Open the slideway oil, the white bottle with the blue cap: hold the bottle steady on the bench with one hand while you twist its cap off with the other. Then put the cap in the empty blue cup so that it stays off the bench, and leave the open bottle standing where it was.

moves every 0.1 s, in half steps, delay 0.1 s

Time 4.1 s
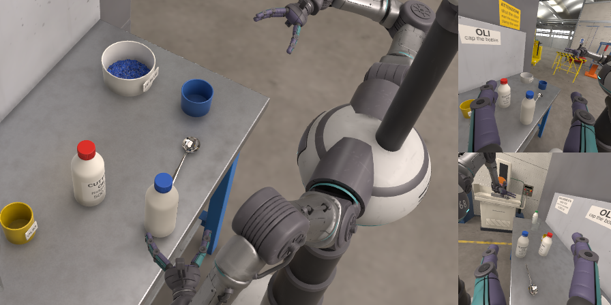C554 R559737499435509424426468559083t500450596i508549597m492549597e641742523 L514740374486507599599494514083t500550596i508451597m492451597e544693357

hold
R494502497502500498500 L498504502500498500500
R485504494501502494500 L493510509500496500500
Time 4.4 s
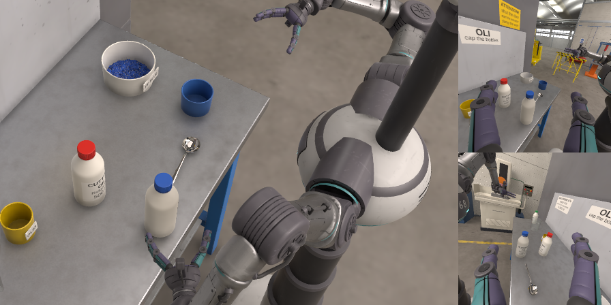C554 R558737499435510425426468559083t500450596i508549597m492549597e640741523 L514740374486507599599494515083t500550596i508451597m492451597e544694356

R468510486503506488500 L484522518500494500500
R449518476506510479500 L475536529500488500500
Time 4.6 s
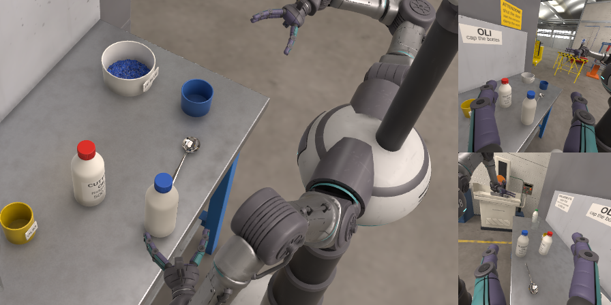C554 R555738497434513426426470560083t500450596i508549597m492549597e638737524 L512742376484507598598494517083t500550596i508451597m492451597e543694356

R431526464509514471500e439408511 L469552540498482502500
R420534453510516465500 L466566549498480502500
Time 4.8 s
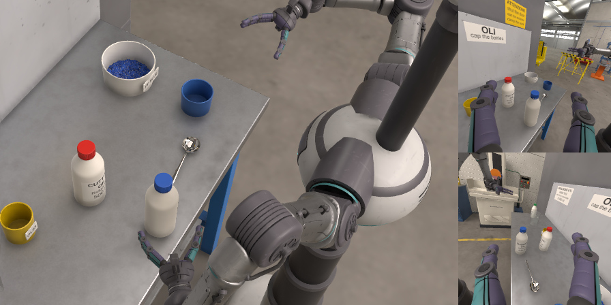C554 R548741494432522430426476563083t500450596i508549597m492549597e632726525 L509748380477507597597495523083t500550596i508451597m492451597e541697356

R420538441511520460500 L470574554500478502500
R425538433513524460500 L477578557500474502500e470550488
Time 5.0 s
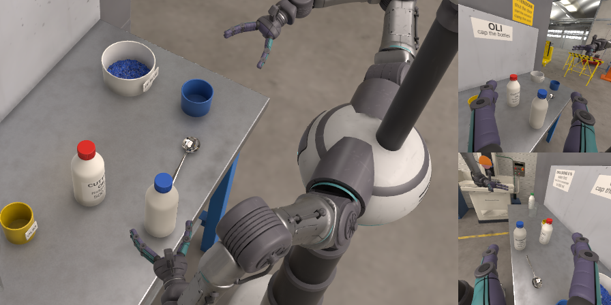C554 R539746488432535436428485568083t500450596i508549597m492549597e621717525 L505756386469507595595496531083t500550596i508451597m492451597e537701354

R436538423513526460500 L485580556498474502500
R445540416511528460500 L495582557498474500500
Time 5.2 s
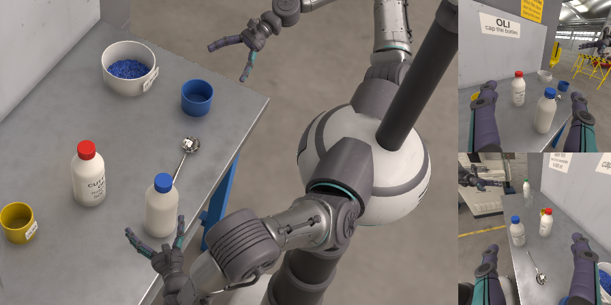C554 R531750480433548444433492574083t500450596i508549597m492549597e609707520 L503765393460507591591497540083t500550596i508451597m492451597e534708353

R459538408513530462500 L507582556498474500500
R470538403514530464500 L517584554498474502500e489602463
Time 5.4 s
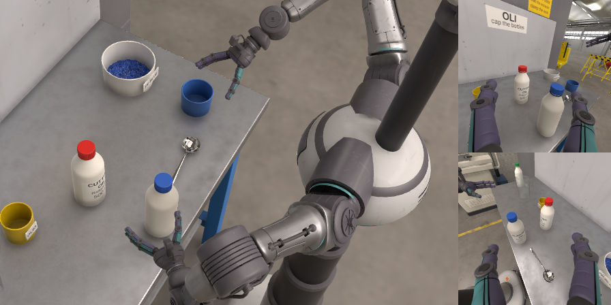C554 R526754471435560454441498581083t500450596i508549597m492549597e597698510 L504774399451507587587497549083t500550596i508451597m492451597e532717349

R483536409512528468500 L522574548498476502500e500606466
R493530422511524474500e457472429 L525560537498480502500e505594477
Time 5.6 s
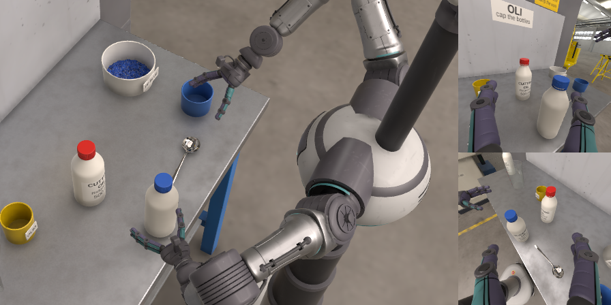C554 R524759461438570464450501587083t500450596i508549597m492549597e587692497 L506782404443507582582497557083t500550596i508451597m492451597e532729345

R500526432510522481500e462472384 L526550531498484502500e489572509
R507528427511524474500 L532554534498482502500
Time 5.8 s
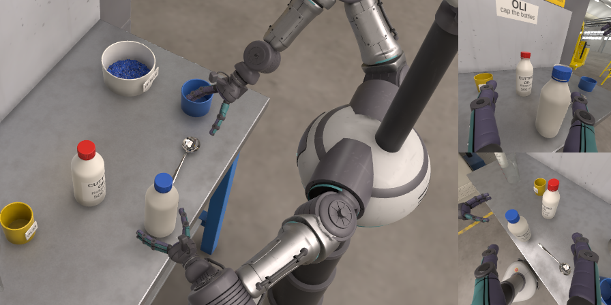C554 R524761454440574470456501590083t500450596i508549597m492549597e583690487 L508788407438508578578498562083t500550596i508451597m492451597e531737345

R509526422511524476500 L543564535500480502500
R508522435508518483500 L551568536500480502500
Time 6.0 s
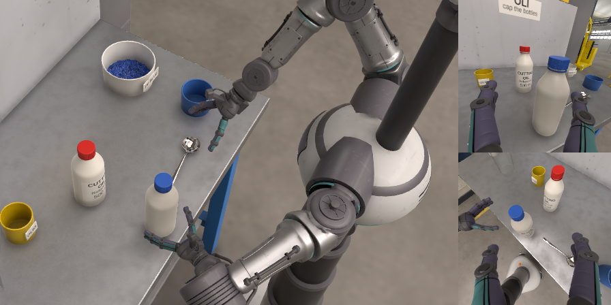C554 R524764446445581479465501594083t500450596i508549597m492549597e581687469 L512795411432507573573499568083t500550596i508451597m492451597e526745353

R509516457505512489500 L553558534500482500500
R506508479501508496500 L543544525498486500500
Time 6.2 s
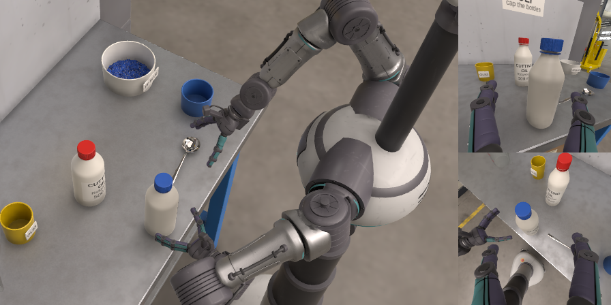C554 R525766441448584483470500595083t500450596i508549597m492549597e582687459 L518801414427507568568499573083t500550596i508451597m492451597e525755360

R503502492 L528528515498490500500
L515516506
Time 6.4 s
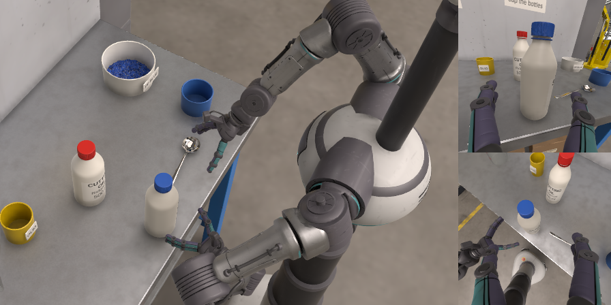C554 R526766440448584484471500596083t500450596i508549597m492549597e582688457 L521804416424507565565500576083t500550596i508451597m492451597e526760364

R500500500 L506506503
hold
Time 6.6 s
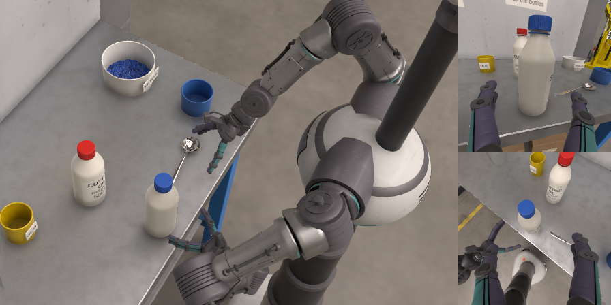C554 R526766440448584484471500596083t500450596i508549597m492549597e582688457 L522805416424507565565500576083t500550596i508451597m492451597e526761364

hold
hold
R498502498505492495500 L495500505
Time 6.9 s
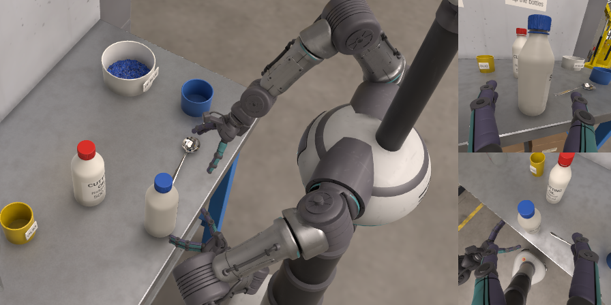C554 R526766440448584484471500596083t500450596i508549597m492549597e582688457 L522805416424507565565500576083t500550596i508451597m492451597e526761364

R494504497511484493500e497508478 L489500509
R491508495515478490500e489510493 L484502514
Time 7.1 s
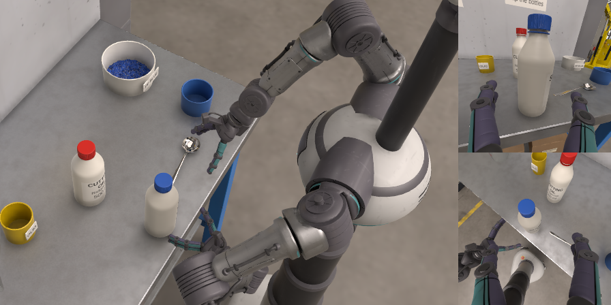C554 R525767440451586484466497594083t500450596i508549597m492549597e582688455 L521805417424507565565500576083t500550596i508451597m492451597e526761365

R490510497519476490500e483514506 L478502519
R488510497519474488500e479516509 L476502521
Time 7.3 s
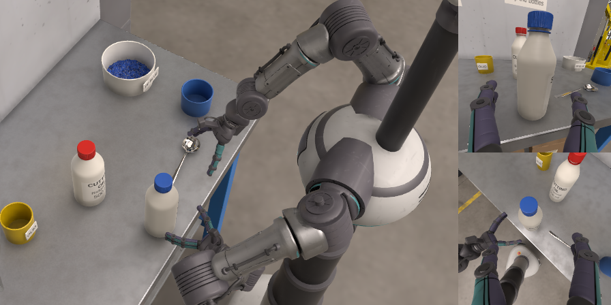C554 R524768439456589486457493590083t500450596i508549597m492549597e580690455 L518806419424507565565500576083t500550596i508451597m492451597e525760366

R487510496520468485500e475518511 L475502523
R485514494524458481500e466526516 L465504530
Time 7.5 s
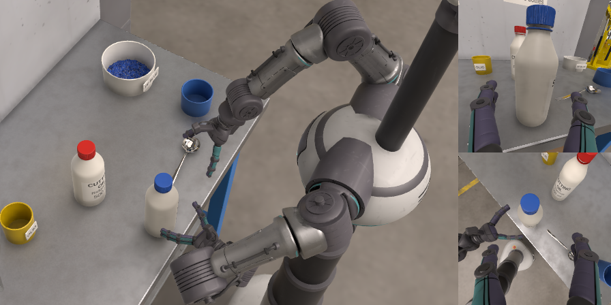C554 R523769439463592488447489584083t500450596i508549597m492549597e577692457 L516806422424507565565500576083t500550596i508451597m492451597e524760368

R479518493526450479500e458538521 L458506537
R477518493525444475500e451550530 L456506540
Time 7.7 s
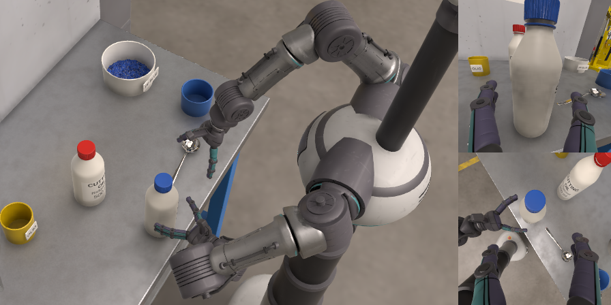C554 R521771438472596491431487571083t500450596i508549597m492549597e573696459 L511807426424507565565500576083t500550596i508451597m492451597e523760370

R479518493523444473500e450562532 L462504535
R479518493519444474500e451574528 L471502524
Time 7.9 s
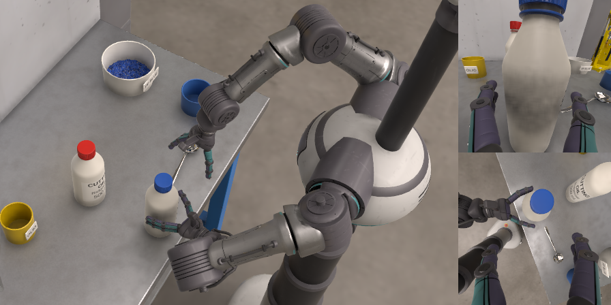C554 R518773437484599495417489554083t500450596i508549597m492549597e567702462 L507807430424507565565500576083t500550596i508451597m492451597e523759373

R481516492515448476500e458578517 L484502514t500498500i500503500m500503500
R485512496510460481500e470564506 L493500507t500495500i500505500m500505500
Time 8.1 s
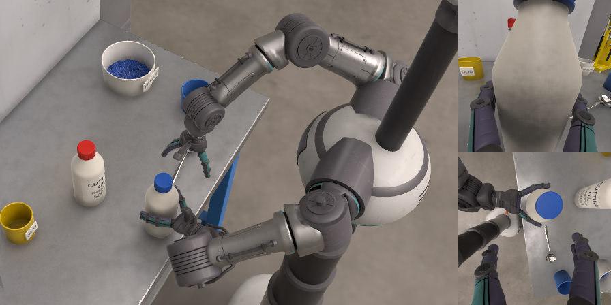C554 R516775436494600498407495536083t500450596i508549597m492549597e562711464 L505807431424507565565500576083t500550596i508451597m492451597e522759374

R492508497504476487500e482544498 Lt500495500i500505500m500505500
R498504498503488494500 Lt500495500i500504500m500504500
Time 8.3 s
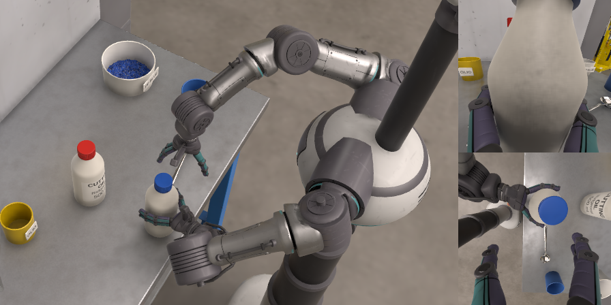C554 R515776436499600499404499526083t500450596i508549597m492549597e560716464 L504807432424507565565500576079t500546596i508455597m492455597e522759375

R500500500 Lt500496500i500504500m500504500
R500500500500500500500 Lt500497500i500504500m500504500
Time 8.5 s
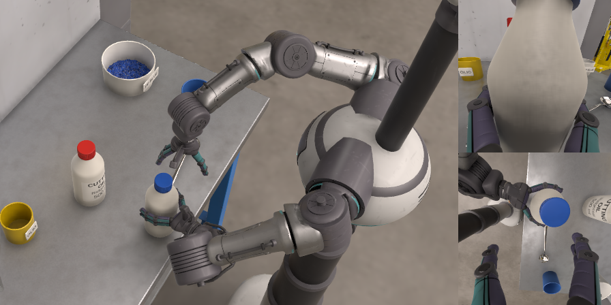C554 R515777436500600500403500524083t500450596i508549597m492549597e560717464 L504807432424507565565500576074t500543596i508458597m492458597e522759375

Lt500497500i500504500m500504500
Lt500497500i500504500m500504500
Lt500497500i500504500m500504500
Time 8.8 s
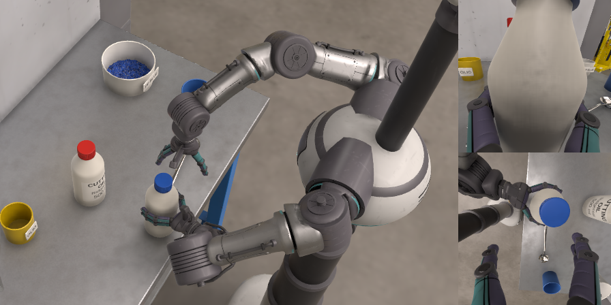C554 R515777436500600500403500525083t500450596i508549597m492549597e560717464 L504807432424507565565500576067t500540596i508462597m492462597e522759375

Lt500497500i500504500m500504500
Lt500501500i500504500m500504500
Lt500499500i500502500m500502500
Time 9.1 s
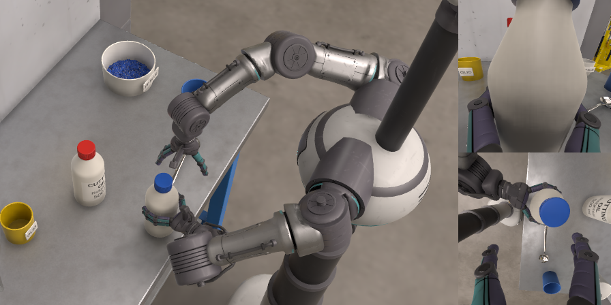C554 R515777436500600500403500525083t500450596i508549597m492549597e560717464 L504807432424507565565500576065t500539596i508464597m492463597e522759375

Lt500479500i500515500m500516500
Lt500461492i500528497m500529497
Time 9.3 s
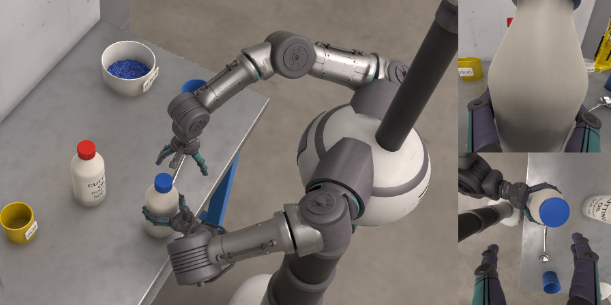C554 R515777436500600500403500525083t500450596i508549597m492549597e560717464 L504807432424507565565500576062t500538596i508465597m492464597e522759375

Lt500455485i500536492m500536492
Li500537491m500537491
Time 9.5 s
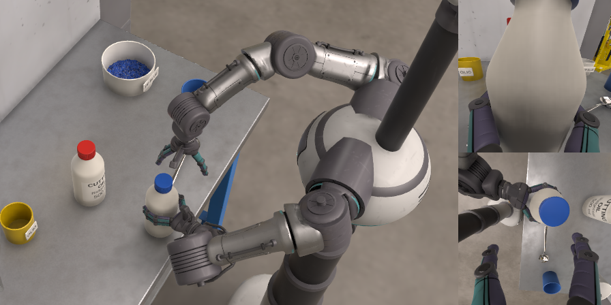C554 R515777436500600500403500525083t500450596i508549597m492549597e560717464 L504807432424507565565500576057t500533596i508466597m492465597e522759375

Lt500459483i500538489m500539489
hold
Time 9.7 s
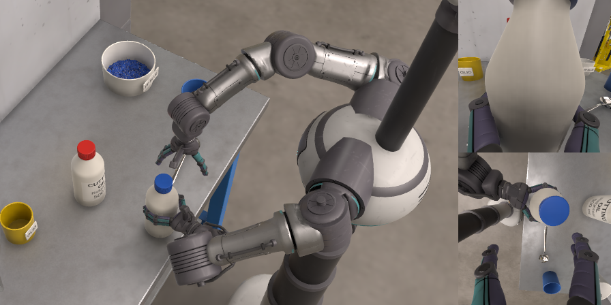C554 R515777436500600500403500525083t500450596i508549597m492549597e560717464 L504807432424507565565500576056t500533596i508466597m492465597e522759375

Lt500460484
hold
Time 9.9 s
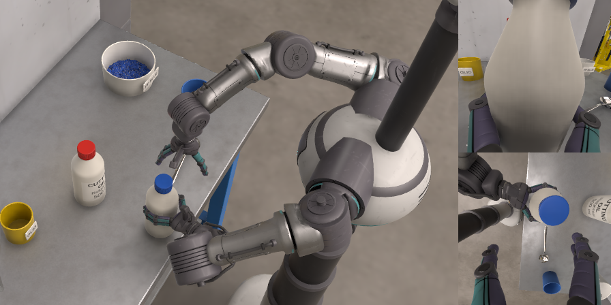C554 R515777436500600500403500525083t500450596i508549597m492549597e560717464 L504807432424507565565500576056t500533595i508466597m492466597e522759375

hold
L500494500
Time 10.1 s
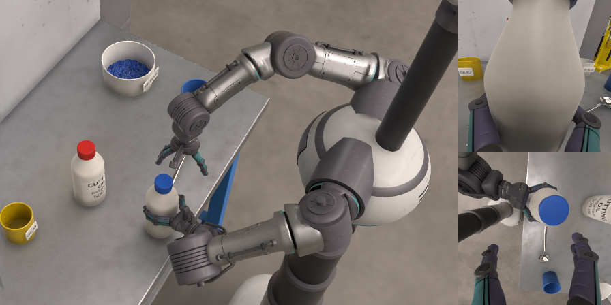C554 R515777436500600500403500525083t500450596i508549597m492549597e560717464 L504807432424507565565500576056t500533595i508466597m492466597e522759375

L502488502
L511484507
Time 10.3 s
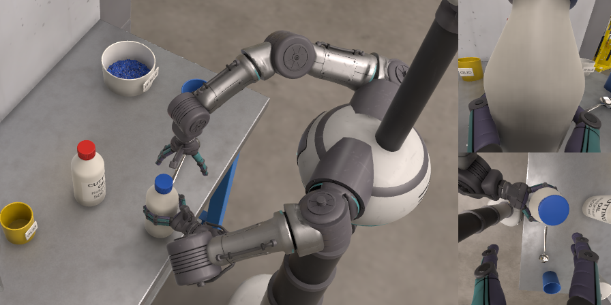C554 R515777436500600500403500525083t500450596i508549597m492549597e560717464 L505806432424507565565500576056t500533595i508466597m492466597e522759374

L522486515
L531490520
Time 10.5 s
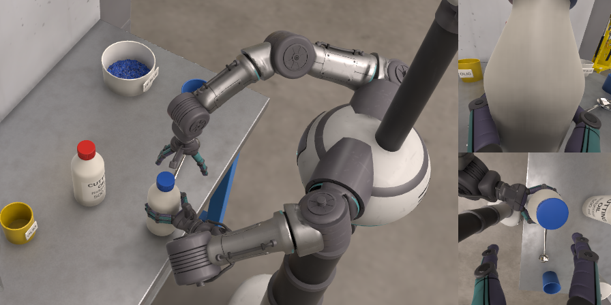C554 R515777436500600500403500525083t500450596i508549597m492549597e560717464 L507805433424507565565500576056t500532595i508466597m492466597e522759375

L535496522
L529504521
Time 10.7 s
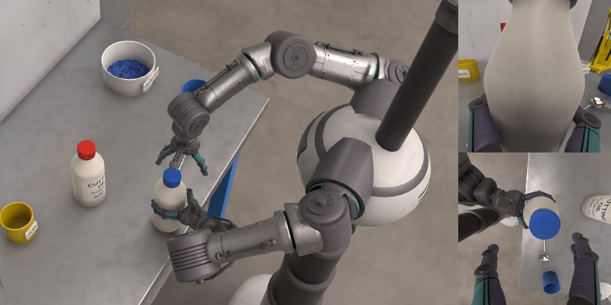C554 R515777436500600500403500525083t500450596i508549597m492549597e560717464 L510805435424507565565500576056t500532595i508466597m492466597e522760377

L522508515
R500506500 L511510507
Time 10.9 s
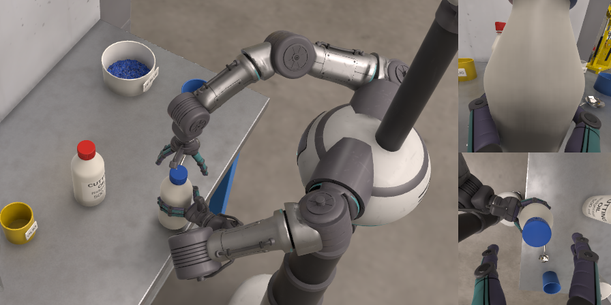C554 R515777436500600500403500525083t500450596i508549597m492549597e560717464 L513806437424507565565500576056t500533595i508466597m492466597e523762379

R500514498 L504512501
R500522496e492520499 L500510500
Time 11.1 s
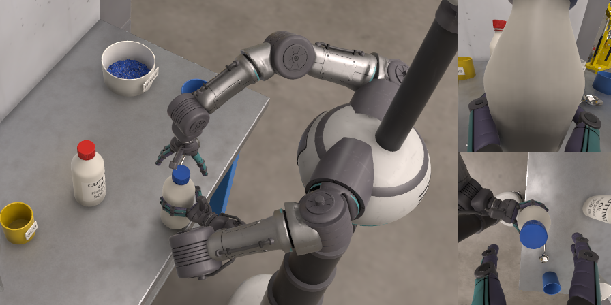C554 R515778436500600500403500525083t500450596i508549597m492549597e560718464 L513807437424507565565500576056t500532595i508466597m492466597e523763380

R499528494e493528505 L500506500
R500526496e492526503 L502506500
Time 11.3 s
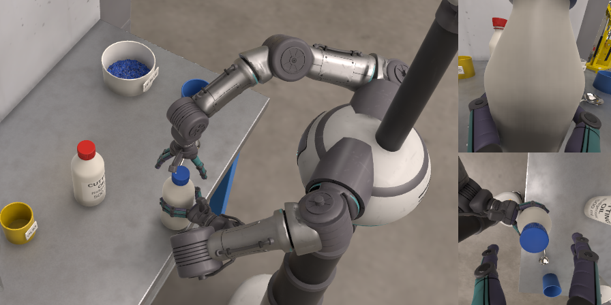C554 R515781435500600500403500525083t500450596i508549597m492549597e559721464 L513807438424507565565500576056t500533595i508466597m492466597e523763380

R500518498e494518503 L500508498
R500510498
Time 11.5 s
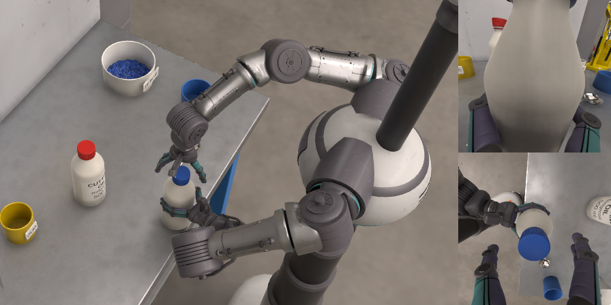C554 R515783435500600500403500525083t500450596i508549597m492549597e558723465 L513808438424507565565500576056t500533595i508466597m492466597e524763380

hold
R498500500
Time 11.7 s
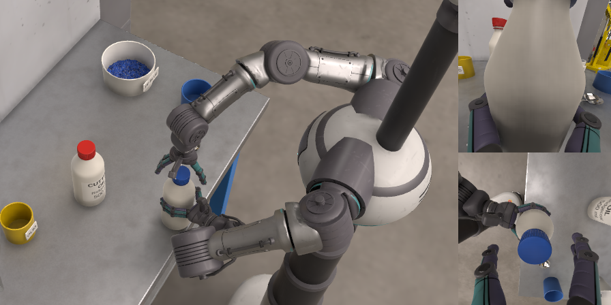C554 R515784435500600500403500525083t500450596i508549597m492549597e558723465 L513808438424507565565500576056t500533595i508466597m492466597e524763380

hold
R498502500
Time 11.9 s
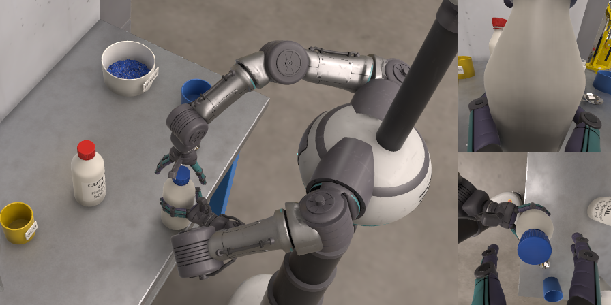C554 R515784435500600500403500525083t500450596i508549597m492549597e558723465 L513808438424507565565500576056t500533595i508466597m492466597e524763380

R500512500
R500524502
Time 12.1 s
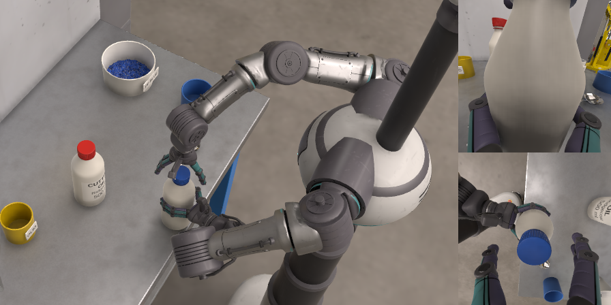C554 R515785435500600500403500525083t500450596i508549597m492549597e558724464 L513808438424507565565500576056t500533595i508466597m492466597e523763380

R500536502e497526504
R500544500e494536503
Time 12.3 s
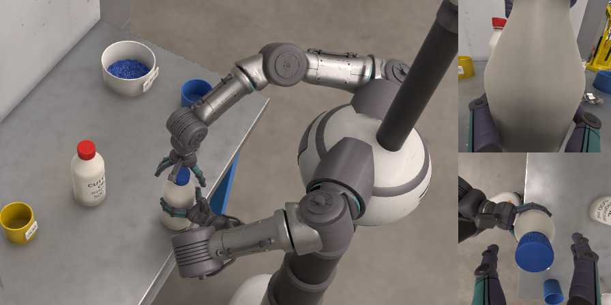C554 R515789435500600500403500525083t500450596i508549597m492549597e558726465 L513808438424507565565500576056t500533595i508466597m492466597e523763380

R498542500e497538504
R498536500e498532502
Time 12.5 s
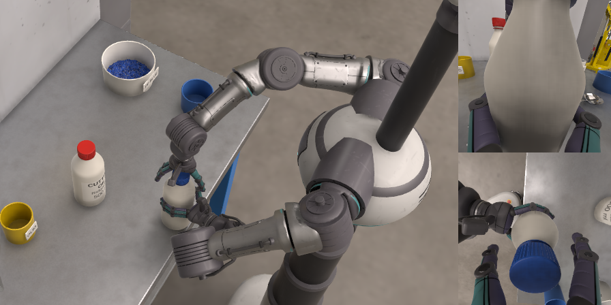C554 R515793435500600500403500525083t500450596i508549597m492549597e557731465 L513808438424507565565500576056t500533595i508466597m492466597e523763380

R498528500e498526498
R498522500500498500500e500518498
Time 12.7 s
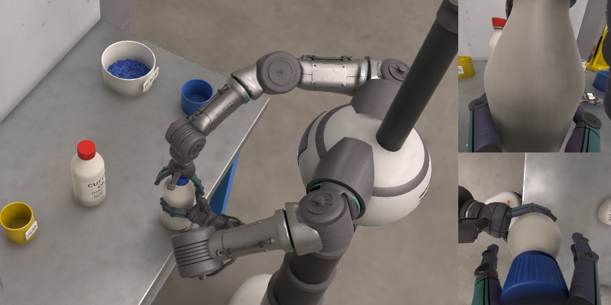C554 R515796435500600500403500525083t500450596i508549597m492549597e557733465 L513808438424507565565500576056t500533595i508466596m492466597e523763380

R498522500500492500500e498520500
R500526500500482498500
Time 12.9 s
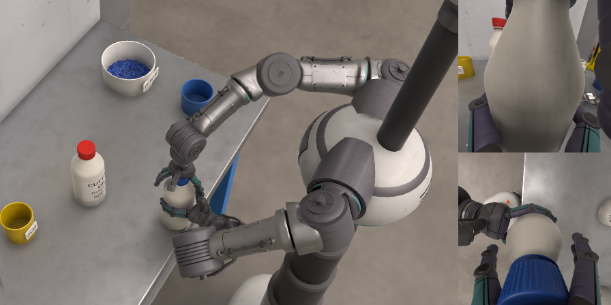C554 R515796435499600500403499522083t500449596i508549597m492549597e557734465 L513808438424507565565500576056t500533595i508466596m492466597e523763380

R500526500500472498500
R500526500501464496500
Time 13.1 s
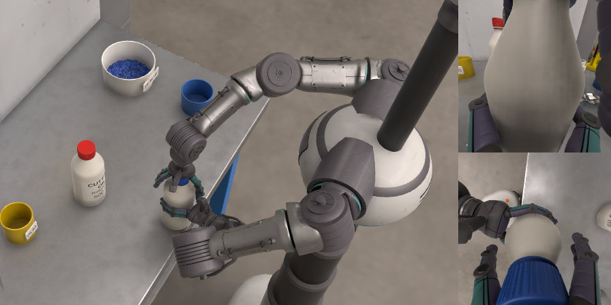C554 R515797435498600500401499513083t500449595i508549597m492549597e557734466 L513808438424507565565500576056t500533595i508466596m492466597e523763380

R502528500501456496500t500502501
R502526500500448498500
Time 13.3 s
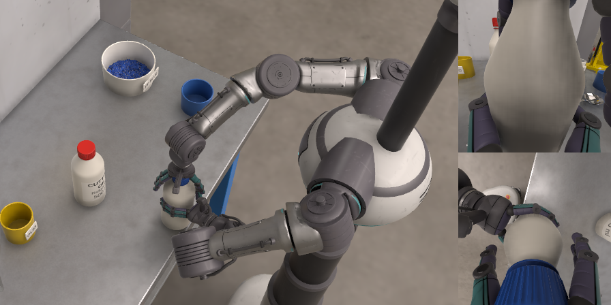C554 R515797435500600500400500499083t500448595i508549597m492549597e557735465 L513808438424507565565500576056t500533595i508466596m492466597e523763380

R500526502500440500500
R500526504502436500500t500503502
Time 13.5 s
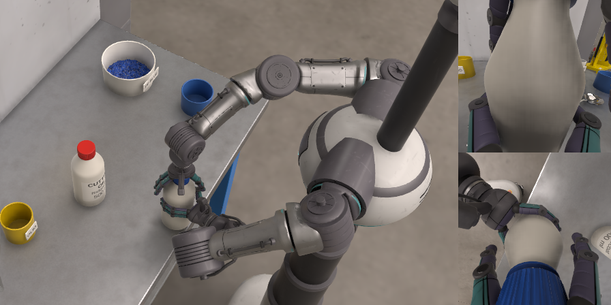C554 R515797435500600500402500479083t500448595i508549597m492549597e557735465 L513808438424506564564500577056t500533595i508466596m492466597e524764380

R499526504500436500500i500501500
R498526502500436500500t500504502m500501500
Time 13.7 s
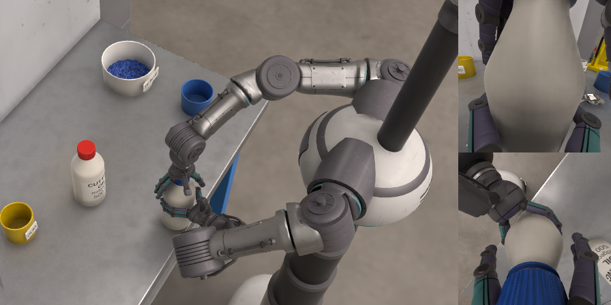C554 R515797435500600501409500459083t500448595i508549597m492549597e557736465 L513808438423506564564500577056t500533595i508466596m492466597e524764380

R498526502500438500500
R498526502498444500500t500505502
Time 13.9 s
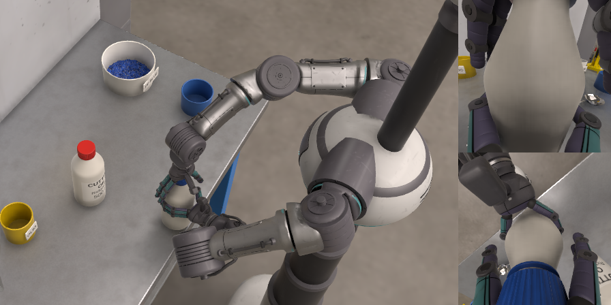C554 R515797435500600501420500440083t500449596i508550597m492550597e557736465 L513808438423506564564500577056t500532595i508466596m492466597e524764380

R498526502498454498500e501524506
R496526502498464498500
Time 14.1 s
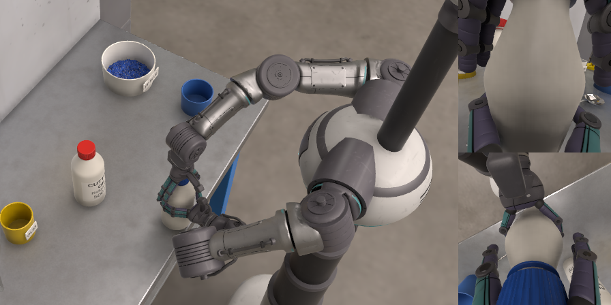C554 R515797435500600501431500428083t500450596i508550597m492550597e557736466 L513808438423506564564500577056t500532595i508466596m492466597e524764380

R496526502498480500500t500503501
Ri500499499m500500499
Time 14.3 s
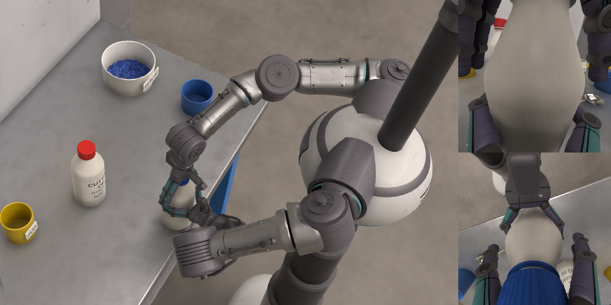C554 R515797435499600501437500423083t500451596i508550597m492550597e557737466 L513808438424506564564500577056t500532595i508466596m492466597e524763380

hold
R498526502500498498500
